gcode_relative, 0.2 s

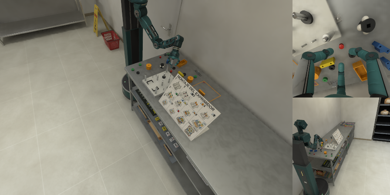R 580 88 98, 1 -1 -100, -60 80 -1, 48, tips 0 -32 152, 28 16 152, -28 16 152. Base. Camera 1411 -731 1005, -52 33 -79, 50 86 3

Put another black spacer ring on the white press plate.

G91 G1 X-13.7 Y30.3 Z-29.8 A0.0 B0.0 C0.0 S47.5
